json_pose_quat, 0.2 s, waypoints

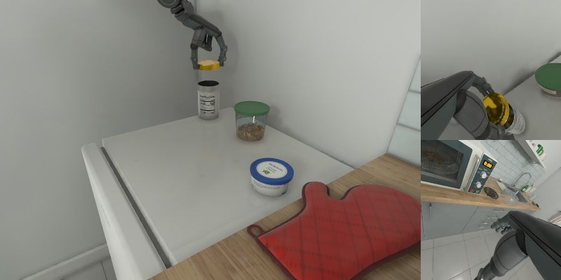R 687 -494 243, 0 0 -100, 100 0 0, 114, tips 18 -13 147, 25 124 148, 5 125 149, -15 125 145, -33 123 122. L 454 873 199, 1 1 -100, -74 -68 -2, 78, tips 18 -6 148, 29 -101 149, 8 -102 149, -12 -51 67, -26 -50 61. Camera 661 -26 391, -19 86 -47, 98 22 -1
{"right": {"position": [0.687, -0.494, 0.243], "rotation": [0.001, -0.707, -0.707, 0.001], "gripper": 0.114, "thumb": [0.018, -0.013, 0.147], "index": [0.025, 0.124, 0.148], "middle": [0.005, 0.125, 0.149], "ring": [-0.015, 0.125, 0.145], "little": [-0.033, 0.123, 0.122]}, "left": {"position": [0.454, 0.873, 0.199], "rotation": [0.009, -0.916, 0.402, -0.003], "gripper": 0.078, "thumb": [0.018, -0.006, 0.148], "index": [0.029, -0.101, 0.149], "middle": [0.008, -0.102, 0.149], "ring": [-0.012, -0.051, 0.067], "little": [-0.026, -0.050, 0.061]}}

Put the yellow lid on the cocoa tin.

{"left": {"position": [0.453, 0.873, 0.187], "rotation": [0.026, -0.917, 0.398, 0.004], "gripper": 0.063, "thumb": [0.019, -0.031, 0.147], "index": [0.027, -0.089, 0.149], "middle": [0.008, -0.092, 0.148], "little": [-0.025, -0.049, 0.061]}}
